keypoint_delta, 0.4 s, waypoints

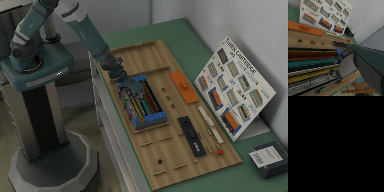R -37 1279 1266, 5 99 10, 91 0 -41, 15, tips 15 26 124, 15 68 126, 6 44 75. Base. Camera 1386, 0 71 71, 100 0 0

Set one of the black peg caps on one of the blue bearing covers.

R555503346495502492498502478t500500500i500500500m500500499 B500500500
